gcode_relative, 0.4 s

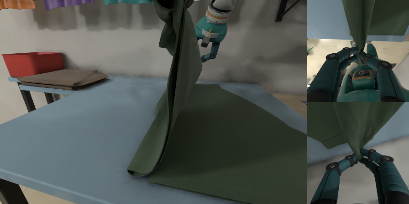R 691 -250 884, 58 -1 -82, 40 88 27, 0, tips 0 -6 144, 12 12 144, -12 9 148. L 332 -53 988, -20 8 -98, -41 -91 0, 0, tips 0 10 144, 12 -7 145, -12 -6 146. Base. Head -8 23. Camera 188 -14 945, 91 -14 -39, -15 -99 0

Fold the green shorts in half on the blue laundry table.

T1 G91 G1 X8.5 Y17.6 Z-0.2
T2 G91 G1 X9.2 Y16.9 Z0.1
M100 (base) -8.2 -16.5 0.0
